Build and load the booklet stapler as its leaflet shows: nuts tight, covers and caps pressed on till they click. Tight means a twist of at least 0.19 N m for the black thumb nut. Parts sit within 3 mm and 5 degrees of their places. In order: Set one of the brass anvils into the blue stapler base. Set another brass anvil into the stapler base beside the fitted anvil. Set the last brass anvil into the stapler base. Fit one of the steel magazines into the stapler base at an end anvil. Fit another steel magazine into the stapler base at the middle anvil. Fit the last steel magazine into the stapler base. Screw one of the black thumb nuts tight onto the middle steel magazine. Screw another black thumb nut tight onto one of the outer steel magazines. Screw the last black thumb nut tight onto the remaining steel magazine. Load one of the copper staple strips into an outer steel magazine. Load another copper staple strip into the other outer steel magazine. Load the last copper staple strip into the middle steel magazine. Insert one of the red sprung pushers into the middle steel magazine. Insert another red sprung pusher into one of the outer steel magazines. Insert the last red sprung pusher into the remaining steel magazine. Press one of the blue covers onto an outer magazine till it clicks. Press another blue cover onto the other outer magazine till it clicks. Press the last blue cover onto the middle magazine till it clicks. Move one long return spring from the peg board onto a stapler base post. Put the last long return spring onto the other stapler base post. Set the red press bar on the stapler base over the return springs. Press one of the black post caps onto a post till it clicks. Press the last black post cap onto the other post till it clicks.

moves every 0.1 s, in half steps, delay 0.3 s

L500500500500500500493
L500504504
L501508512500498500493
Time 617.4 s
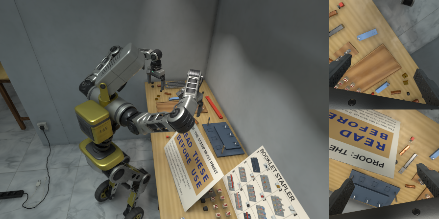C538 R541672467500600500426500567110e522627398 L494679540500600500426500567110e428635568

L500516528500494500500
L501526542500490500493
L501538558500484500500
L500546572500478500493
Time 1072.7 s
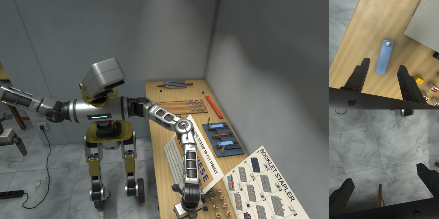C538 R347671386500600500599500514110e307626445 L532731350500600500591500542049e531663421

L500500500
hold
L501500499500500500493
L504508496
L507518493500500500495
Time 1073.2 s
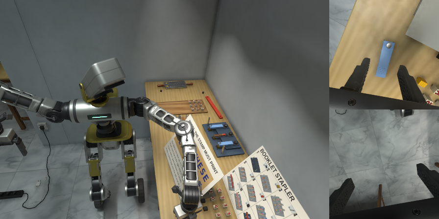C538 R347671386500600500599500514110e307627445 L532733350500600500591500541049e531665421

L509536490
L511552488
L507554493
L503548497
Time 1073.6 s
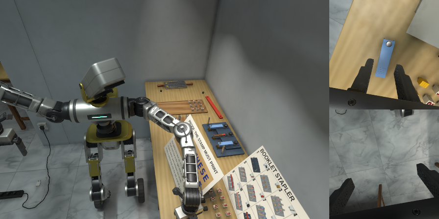C538 R347671386500600500599500514110e307627445 L533736348500600500591500541037e530666419

L500536500
L500524500
L500510500
hold
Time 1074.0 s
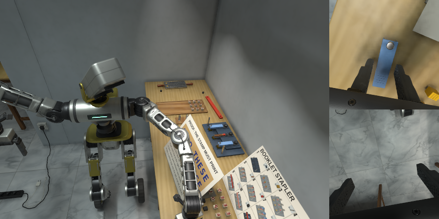C538 R347671386500600500599500514110e307627445 L535747347500600500591500541037e526673416

hold
L500500500500500500493
hold
L500500500500500500493
hold
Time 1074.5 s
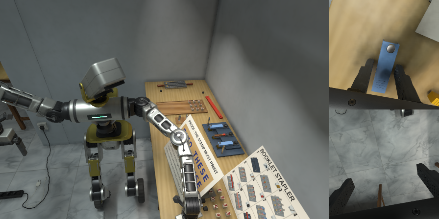C538 R347671386500600500599500514110e307627445 L535749347500600500591500541037e526675416

L500500500500500500493
hold
hold
hold
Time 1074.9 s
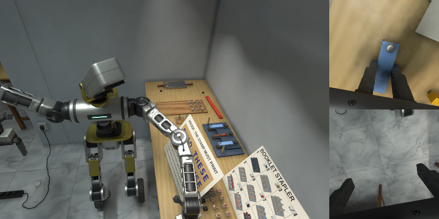C538 R347671386500600500599500514110e307627445 L535749347500600500591500541025e526675416

L500490500
L500478500
L500460500
L500442503e513464509
L496422507e515452513
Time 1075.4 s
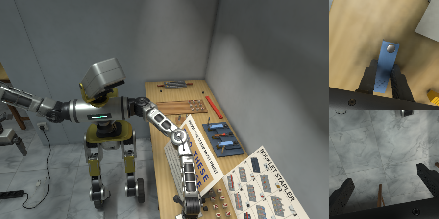C538 R347671386500600500599500514110e307627445 L535748347500600500591500541024e526674416

L495408512e517448520
L494402513
L494400516
L492400517
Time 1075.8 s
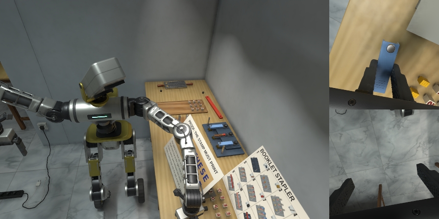C538 R347671386500600500599500514110e307626445 L534733348500600500591500541024e529667419

L491402519
L491402519e501454517
L491400519
L491400519
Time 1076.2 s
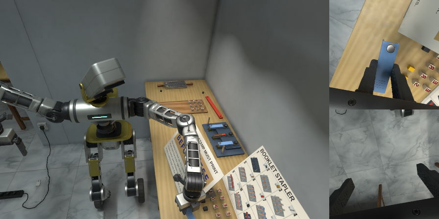C538 R347671386500600500599500514110e307627445 L533711352500600500591500541024e532657424

L491402519
L491402519
L491406519e482456505
L491418516
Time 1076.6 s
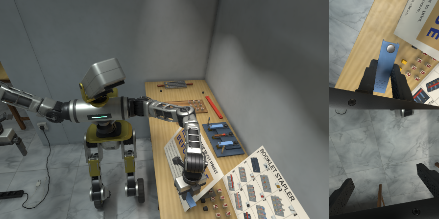C538 R347671386500600500599500514110e307627445 L531689356500600500591500541024e532648427

L494432513
L495454509
L497474506
L499488501
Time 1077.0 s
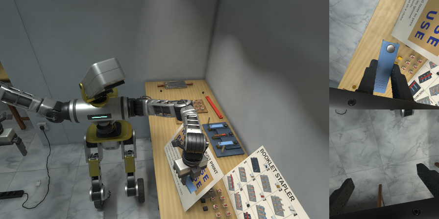C538 R347671386500600500599500514110e307627445 L529669360500600500591500541024e529639428

hold
hold
hold
B496500497
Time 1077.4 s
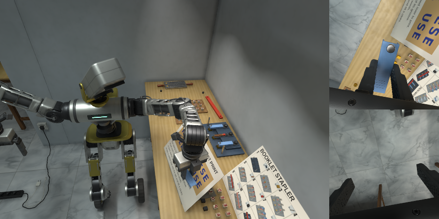C538 R347671386500600500599500514110e307627445 L528664361500600500591500541024e527636428

B485500489
B470501477
R498498506 B456501467
R498498506 L497496503 B447502461
B444502459
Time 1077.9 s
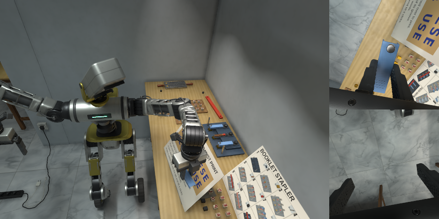C538 R346671389500600501599500513110e306627449 L526665361500600501592500540024e525636429

B446502460
B453501465
B465501473
B480501484
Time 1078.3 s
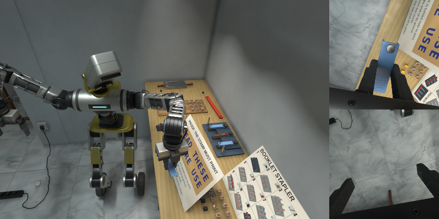C538 R334671420500600500600500502110e302627484 L510664372500600500596500529024e517636439

R501502494 L504504498 B492501497
B490500513
B477499530
R502496504 L503496507 B462498546
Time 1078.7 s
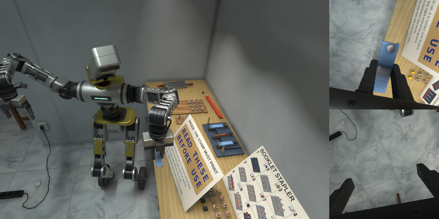C538 R328671445500600500600500493110e301627510 L500664382500600500598500521024e512636447

L505494508497498501500 B451497557
B445497563
B445497564
B448497561
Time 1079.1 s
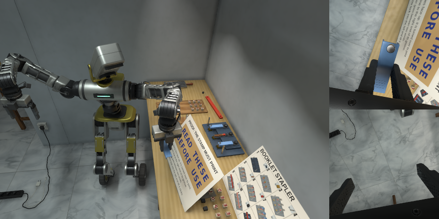C538 R335671445500600500600500502110e303626510 L511664398500600501596500529024e518636464

R500502500 B456498552
B467499539
B481499523
R499502496 L498502494 B497500510
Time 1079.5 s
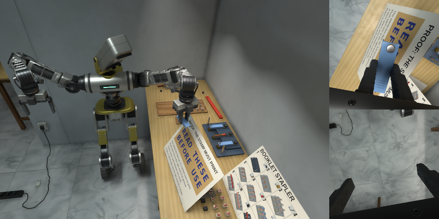C538 R350671455500600500598500521110e306626511 L532664442500600499588501548024e526636509

R497502497 L496502493 B513500512
B527501527
R503502495 L504504499 B539501544
R505500496 B549502556
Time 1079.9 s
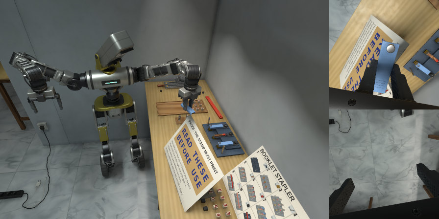C538 R355671460500600500596500529110e307626511 L538664462500600499584501555024e527636528

L503502500 B556503563
B557504566
B554504563
B548503555
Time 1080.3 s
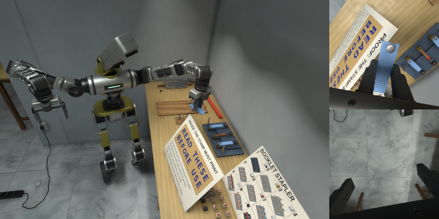C538 R373671438500600500592500540110e319626484 L554664462500600499577500564024e535636526

B538502543
B525501529
B510500513
R495498504 L496496499
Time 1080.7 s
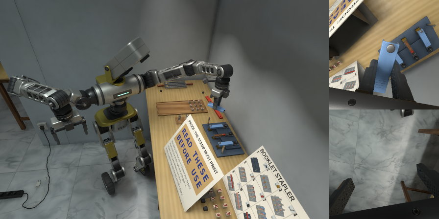C538 R407671409500600500582500557110e344626445 L580664468500600500563500578024e548636528

L496496499
hold
hold
hold
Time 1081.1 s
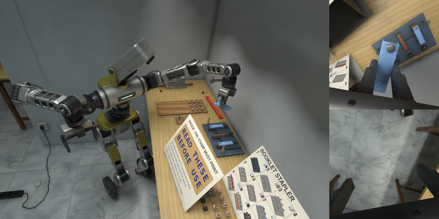C538 R416671403500600500579500561110e352626435 L586664471500600500559500581024e552636528

hold
hold
hold
L503508503500498500500
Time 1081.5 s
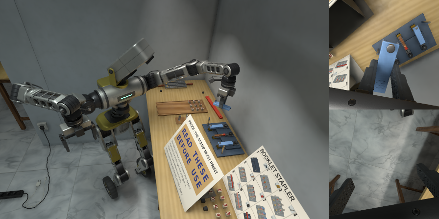C538 R416671403500600500579500561110e352627435 L586664471500600500559500581024e552636528

L507520508500496500500
L513538515500492500500
L519552519500486500500
L525570525500480500500
L529584530500472500500
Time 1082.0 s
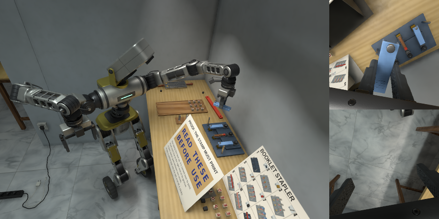C538 R416671403500600500579500561110e352627435 L587666471500600500558500582024e553637529

L532590533500466500500e515536539
L532590533498464501500e513534538
L529592530498464501500e512534530
L528594528500462500500
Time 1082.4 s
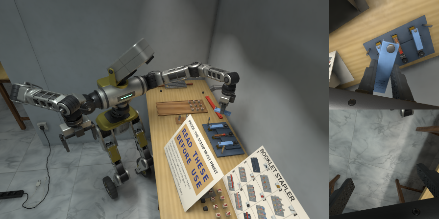C538 R416671403500600500579500561110e352627435 L592681477500600500544500590024e557645537

L526596527500462500500
L523596524500464500500
L520596521500466500500
L516592518500470500500
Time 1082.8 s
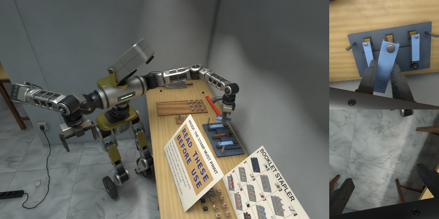C538 R416671403500600500579500561110e352627435 L599702484500600500517500599024e559652544

L512580511500478500500e503524497
L506566506500486500500e502514493
L503546501500492500500e501514496
L501528502e500512500
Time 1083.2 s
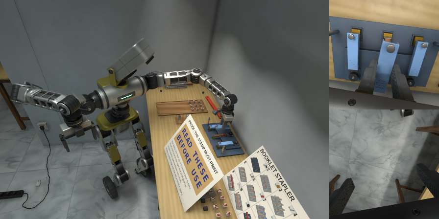C538 R416671403500600500579500561110e352627435 L603723488499600500491500600024e560661546

L500512500
hold
hold
hold
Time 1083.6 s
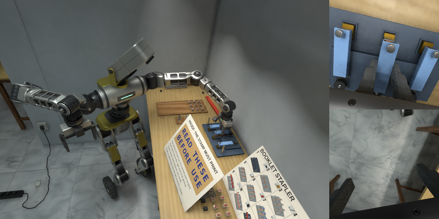C538 R416671403500600500579500561110e352627435 L604734489499600500484500599024e561664545

L502504499499498498500
L502510499499496498500
L502512499
L502510499500498500500
L500510500
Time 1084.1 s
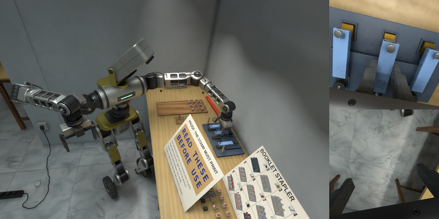C538 R416671403500600500579500561110e352627435 L604735489500600500483500599024e561664545

L498512501
hold
hold
hold
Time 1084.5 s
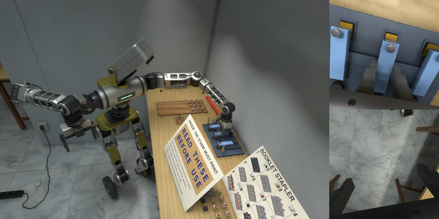C538 R416671403500600500579500561110e352627435 L604737489500600500482500598024e561665544

L500504500
L500512500
L500516500
L500516500
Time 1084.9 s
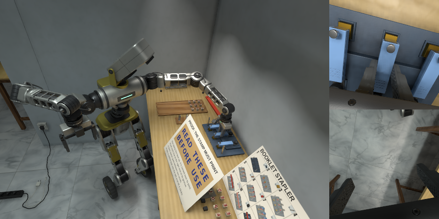C538 R416671403500600500579500561110e352627435 L604738489500600500482500598024e561666544

L500520500
L500524500
L500524500
hold
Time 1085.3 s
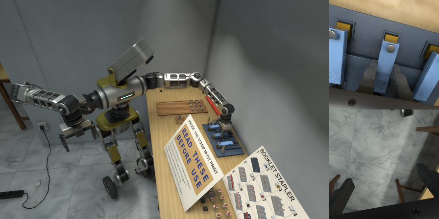C538 R416671403500600500579500561110e352627435 L604740489501600500482501598024e561666544

hold
L500512500
L500504500
L500500500
L499496498
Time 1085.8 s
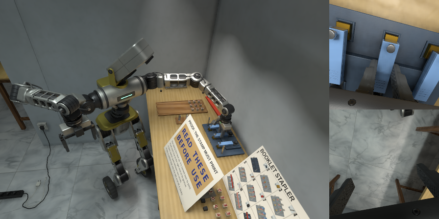C538 R416671403500600500579500561110e352627435 L604740489500600500482500598024e561667544

hold
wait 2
L499496498500500500510
hold
hold
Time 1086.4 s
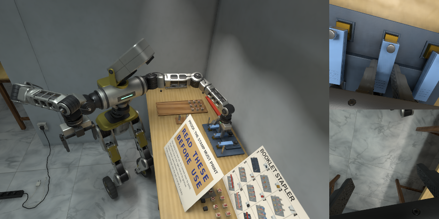C538 R416671403500600500579500561110e352627435 L604740489500600500482500598024e561667544

hold
hold
hold
L501500502
hold
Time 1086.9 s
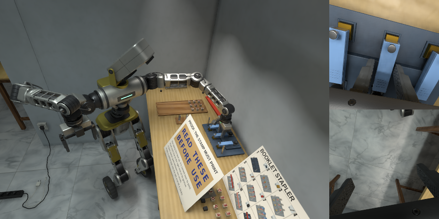C538 R416671403500600500579500561110e352627435 L604739489500600500482500598034e561666544

L501500502
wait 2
L500490500
L501480502
L499468503
L495460504500500500506
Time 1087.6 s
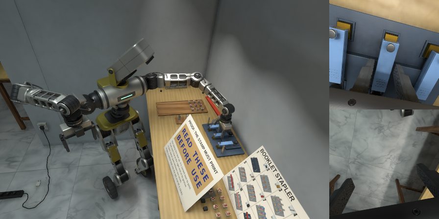C538 R416671403500600500579500561110e352627435 L604739489500600500482500598034e561666544

L485464513500504500500e496480527
L472474524500506500500
L456482538500510500500
L443486551500516500500
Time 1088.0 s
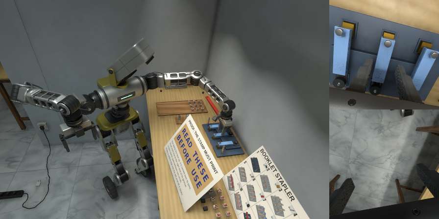C538 R416671403500600500579500561110e352627435 L603732490500600500482500598040e561664546

L432488561500522500500
L425492567501526502500
L422496568501530502500
L422500568501530502500
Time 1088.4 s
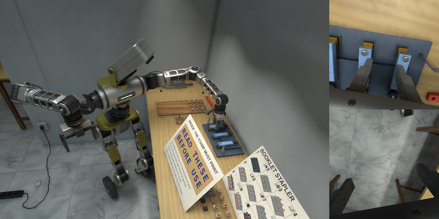C538 R416671403500600500579500561110e352627435 L593728500501600500492500600040e559663560

L422500568501530502500
L422500568501530502500
L424502568503528501500e439546571
L425502567503524501500e436544566
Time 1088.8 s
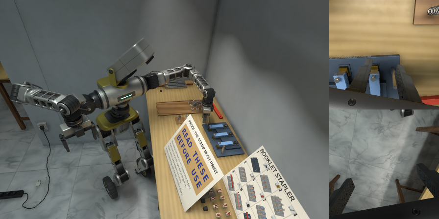C538 R416671403500600500579500561110e352627435 L576727515501600499514501599040e551668580

L435502558501518502500e437540553
L447502549501512502500e444532540
L464500531501508502500e461516528
L477502520
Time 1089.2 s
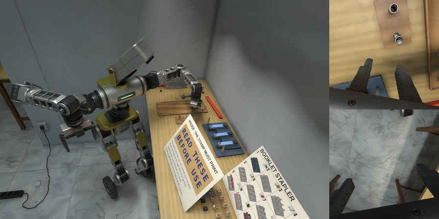C538 R416671403500600500579500561110e352627435 L559727529501600500533500594040e537678596

L491500509
hold
L500500500500500500500
hold
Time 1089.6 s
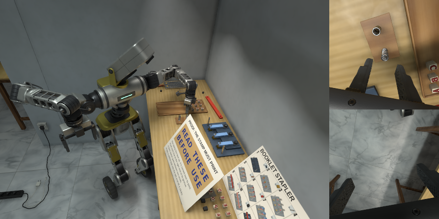C538 R416671403500600500579500561110e352626435 L552727535500600500538500593040e528682603

L500502500500500500493
L500508500
L502518499500500500496
L502532499
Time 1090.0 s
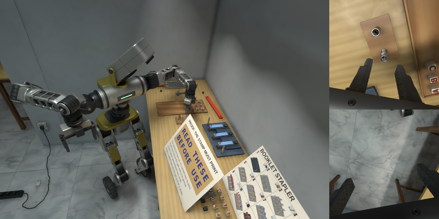C538 R416671403500600500579500561110e352626435 L552727535500600500538500593040e528682603

L500544500
L500544500e498502501
L500538500e499506498
L500528500
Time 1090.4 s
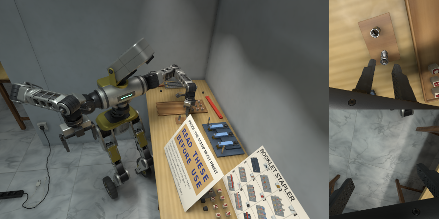C538 R416671403500600500579500561110e352626435 L552733535500600500538500593029e527682603

L500518500
hold
L500502500
hold
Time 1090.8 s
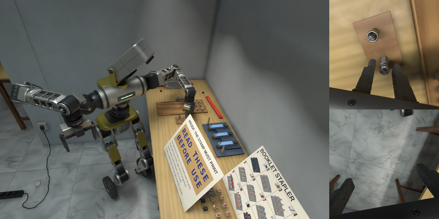C538 R416671403500600500579500561110e352627435 L552740535500600500538500593029e527682603

hold
hold
hold
L499500498
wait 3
L500500500500500500493
hold
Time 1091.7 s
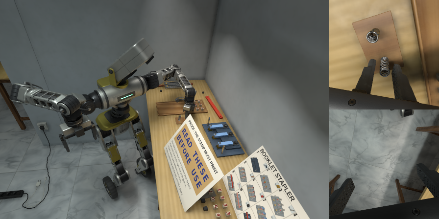C538 R416671403500600500579500561110e352627435 L552741535500600500538500593029e527682603

L500500500500500500493
hold
L500500500500500500494
hold
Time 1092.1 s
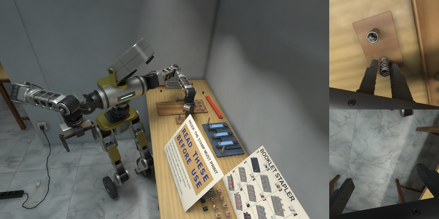C538 R416671403500600500579500561110e352627435 L552741535500600500538500593016e527682603

L500500500500500500494
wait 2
L500490500
L500476500
L500458500
L501444497
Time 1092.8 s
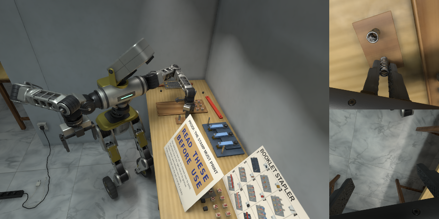C538 R416671403500600500579500561110e352627435 L552741535500600500538500593015e527682603

L506440492502496499500
L509442484502494499500e527494485
L513448477501494502500e534494476
L517454469501494502500
